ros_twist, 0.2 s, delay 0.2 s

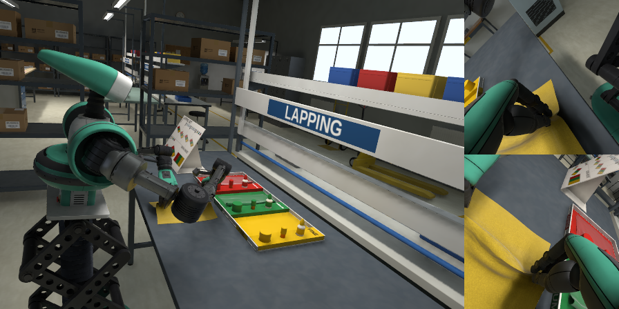R 487 -28 897, -1 1 -100, 9 100 1, 0, tips 16 39 126, 25 50 126, 4 47 125, -10 43 56, -22 42 51. L 299 3 896, -1 0 -100, 10 100 0, 0, tips 16 -43 126, 25 -53 126, 7 -52 126, -10 -43 56, -22 -41 51. Base. Camera -90 -1195 1491, 49 83 -27, 87 -48 11

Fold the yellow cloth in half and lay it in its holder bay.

right_twist: {linear: {x: 0.000, y: -0.003, z: 0.105}, angular: {x: 0.00, y: 0.00, z: 0.02}}
right_gripper: {position: 0.000}
right_thumb: {thumb_x: 0.000, thumb_y: 0.000, thumb_z: 0.000}
right_index: {index_x: 0.000, index_y: 0.000, index_z: 0.000}
right_middle: {middle_x: 0.000, middle_y: 0.000, middle_z: 0.000}
right_ring: {ring_x: 0.000, ring_y: 0.000, ring_z: 0.000}
right_little: {little_x: 0.000, little_y: 0.000, little_z: 0.000}
left_twist: {linear: {x: 0.001, y: -0.001, z: 0.110}, angular: {x: 0.00, y: 0.00, z: 0.00}}
left_gripper: {position: 0.000}
left_thumb: {thumb_x: 0.000, thumb_y: 0.000, thumb_z: 0.000}
left_index: {index_x: 0.000, index_y: 0.000, index_z: 0.000}
left_middle: {middle_x: 0.000, middle_y: 0.000, middle_z: 0.000}
left_ring: {ring_x: 0.000, ring_y: 0.000, ring_z: 0.000}
left_little: {little_x: 0.000, little_y: 0.000, little_z: 0.000}
cmd_vel: {linear: {x: 0.000, y: 0.000}, angular: {z: 0.00}}
